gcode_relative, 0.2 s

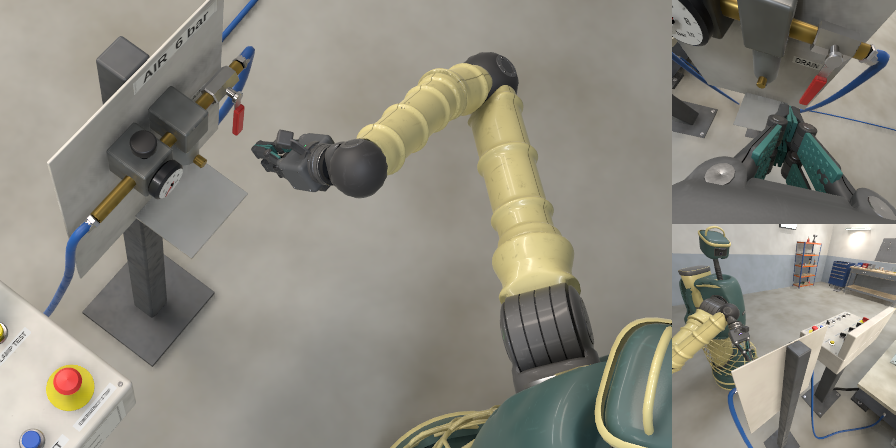R 458 -582 972, 48 -49 -73, -72 -69 -1, 0. Camera 663 192 2576, -17 -37 -91, -98 16 12

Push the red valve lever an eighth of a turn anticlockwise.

G91 G1 X-9.1 Y-10.5 Z-5.0 A0.7 B1.1 C0.2 S0.0
